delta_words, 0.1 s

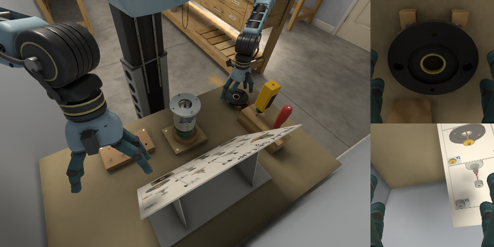R -134 347 145, 8 95 -30, 96 0 28, 112, tips 18 -66 131, 19 66 131, -19 66 131, -19 -66 131. L 246 579 609, 7 99 -12, 87 0 50, 112, tips 19 66 131, 19 -66 131, -19 -66 131, -19 66 131. Base. Camera 1442, 2 80 60, 100 -2 0

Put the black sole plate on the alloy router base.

R right 0t500500500i500500500m500501500r500500500 L down 16 near 1 tipaway 0i500500500 B500500500
